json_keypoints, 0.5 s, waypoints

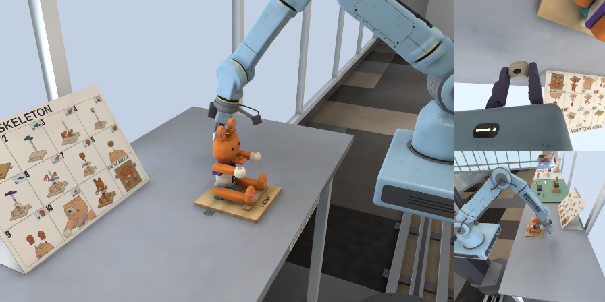R 622 170 113, 22 14 -97, -51 86 1, 31. Camera 103 1110 599, 41 -80 -44, -89 -46 0
{"arm": {"points": [596.0, 153.6, 229.1, 635.1, 148.4, 112.9, 609.3, 192.0, 113.3]}}

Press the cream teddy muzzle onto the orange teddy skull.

{"arm": {"points": [546.1, 205.1, 347.8, 580.3, 194.9, 231.4, 567.3, 233.7, 231.4]}}
